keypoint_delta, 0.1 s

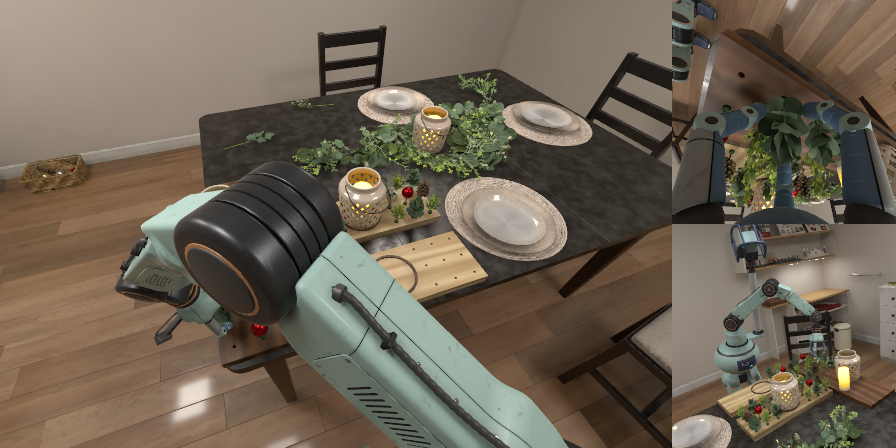R -259 660 318, 16 96 21, -41 -13 90, 46, tips 0 -31 146, 28 16 146, -26 15 146. Base. Head -18 48. Camera 736, 0 74 67, 100 0 0

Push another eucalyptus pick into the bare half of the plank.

R500484500494498514506502486t500512496i483490494m514491495
